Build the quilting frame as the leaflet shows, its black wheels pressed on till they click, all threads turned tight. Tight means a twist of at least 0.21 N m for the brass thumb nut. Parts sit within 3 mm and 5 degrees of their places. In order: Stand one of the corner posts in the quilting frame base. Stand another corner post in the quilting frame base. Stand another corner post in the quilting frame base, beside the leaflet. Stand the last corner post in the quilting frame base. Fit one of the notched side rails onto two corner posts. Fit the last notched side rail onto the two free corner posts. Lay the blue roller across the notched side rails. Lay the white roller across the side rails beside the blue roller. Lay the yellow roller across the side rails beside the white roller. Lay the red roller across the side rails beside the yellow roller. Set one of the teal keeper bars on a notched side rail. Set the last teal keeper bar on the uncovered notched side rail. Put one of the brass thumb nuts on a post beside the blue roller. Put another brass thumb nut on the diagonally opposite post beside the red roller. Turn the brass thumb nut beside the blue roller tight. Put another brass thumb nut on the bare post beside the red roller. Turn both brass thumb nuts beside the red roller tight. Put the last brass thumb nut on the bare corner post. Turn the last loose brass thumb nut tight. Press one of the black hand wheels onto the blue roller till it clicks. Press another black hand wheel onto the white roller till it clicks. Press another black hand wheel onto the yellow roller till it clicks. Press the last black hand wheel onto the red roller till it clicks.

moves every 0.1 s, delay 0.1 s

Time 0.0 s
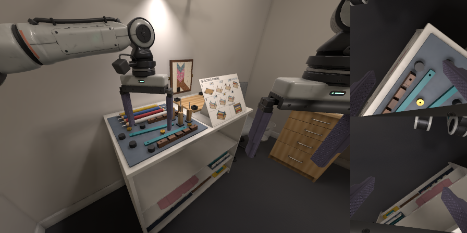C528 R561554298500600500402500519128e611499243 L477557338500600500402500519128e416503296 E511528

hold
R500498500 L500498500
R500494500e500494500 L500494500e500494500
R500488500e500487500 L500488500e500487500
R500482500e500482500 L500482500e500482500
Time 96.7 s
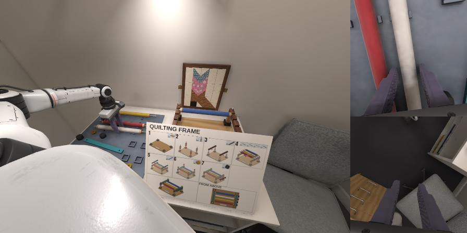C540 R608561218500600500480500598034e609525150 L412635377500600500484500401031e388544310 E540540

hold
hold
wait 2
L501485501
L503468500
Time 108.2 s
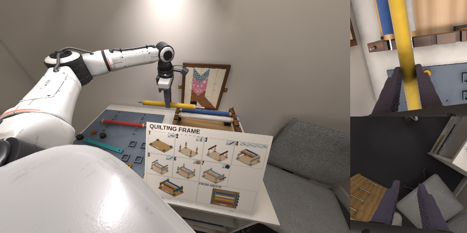C540 R608560218500600500480500598034e609525150 L496592381502599512484512402027e430528338 E540540

L550496478496500500500
L549498478496500500500e541492504
L549500478497500500500
L549502478497500500500
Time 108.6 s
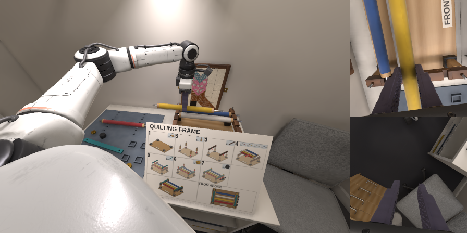C540 R608561218500600500480500598034e609525150 L517591372501600506484506401027e449526340 E540540

L548509479496501500500
L544516481496501500500
L530520487498500500500
L515520493
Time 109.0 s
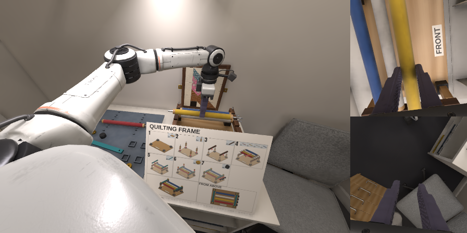C540 R608561218500600500480500598034e609525150 L537596363500600500483500401027e466529339 E540540

L505512498
hold
hold
hold
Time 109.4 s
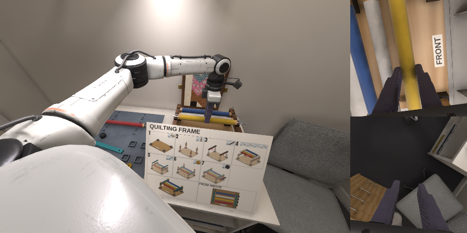C540 R608561218500600500480500598034e609525150 L540600362500600501484501401027e468531339 E540540

L499507500499501500500
L500514500
L500517500
L500514499e499502500
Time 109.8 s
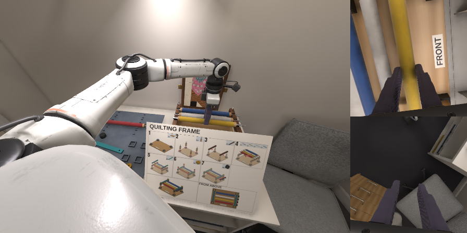C540 R608561218500600500480500598034e609525150 L539605362500600500483500401027e468533339 E540540

L500508499
L500501500
hold
hold
L500500500500500500510
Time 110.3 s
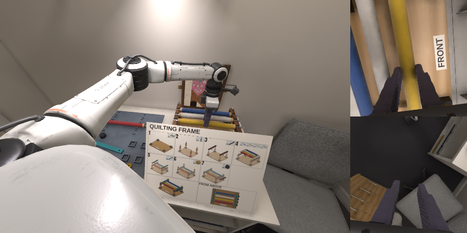C540 R608561218500600500480500598034e609525150 L539607362500600500483500401027e468533339 E540540

hold
hold
hold
L500493500
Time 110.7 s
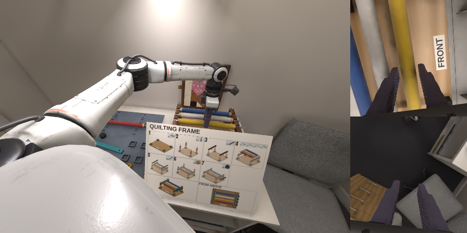C540 R608561218500600500480500598034e609525150 L540607362500600500483500401037e468533339 E540540

L499480500
L491474502
L477478505
L462487509500500500504
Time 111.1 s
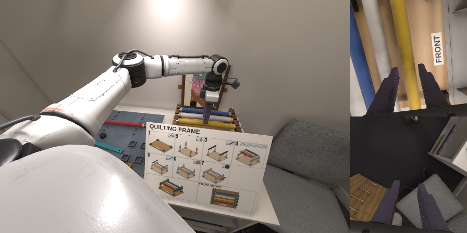C540 R608561218500600501480499598034e609525150 L535599363500600500483500401037e463530340 E540540

L452494511
L447500512e451498501
L446503512
L447505512
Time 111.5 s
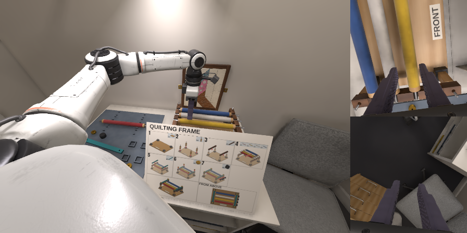C540 R608561218500600501480499598034e609525150 L513598368501600501483501401041e442529341 E540540

L447506512
L446506512
L446506512
L447506511500499501500
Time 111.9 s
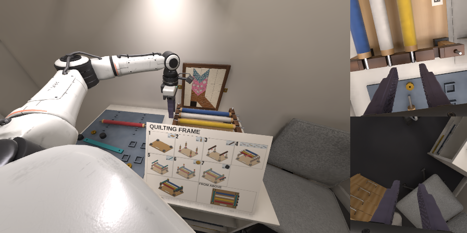C540 R608561218500600501480499598034e609525150 L490600373501600500483500401041e423533337 E540540

L447505512
L447505512
L446505512
L446506512
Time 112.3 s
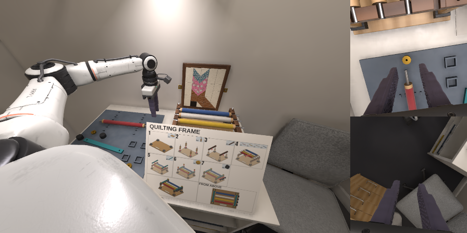C540 R608561218500600501480499598034e609525150 L466603378501600500484500401041e408536329 E540540

L447506512
L447507512
L447508513
L448510512
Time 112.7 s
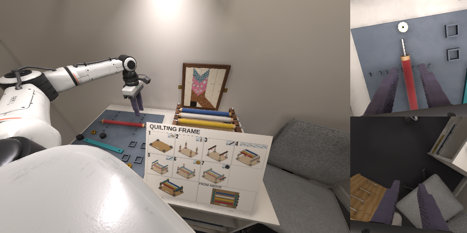C540 R608561218500600501480499598034e609525150 L443606384501600500484500401041e399538322 E540540

L448513512
L449517511
L452521511500499500500
L462524509
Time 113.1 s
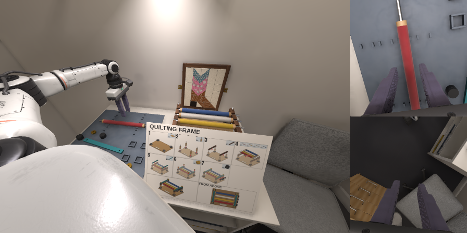C540 R608561218500600501480499598034e609525150 L421613389501600500484500401041e395539318 E540540

L477524505
L489518502
L497509501
hold
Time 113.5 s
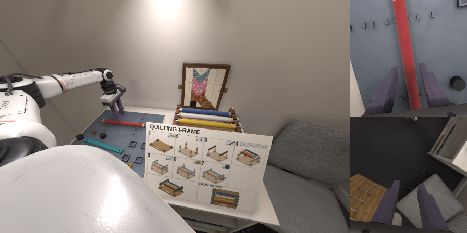C540 R608561218500600501480499598034e609525150 L414621390501600500484500401041e395540319 E540540

hold
L500499500
hold
L500501500
L500510500
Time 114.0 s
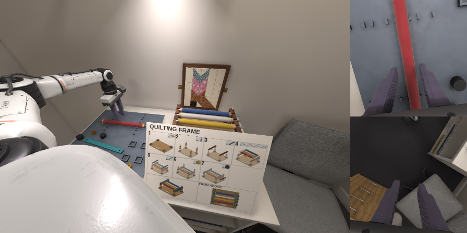C540 R608561218500600500480500598034e609525150 L414621390501600500484500401041e395540319 E540540

L501520500
L500524500
L501523500
L500520500
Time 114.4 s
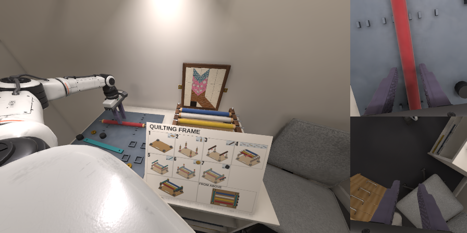C540 R608561218500600500480500598034e609525150 L414630390501600500484500401041e397541320 E540540

L500517500500500500460
L500510500
L500504500
hold
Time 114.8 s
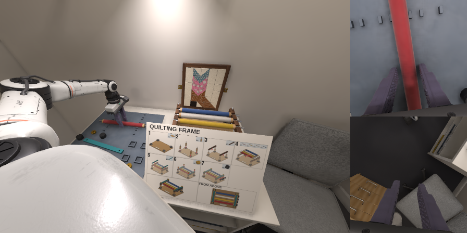C540 R608561218500600500480500598034e609525150 L414635390501600500484500401041e398542321 E540540

L500500500
hold
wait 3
L501484500
L503468500
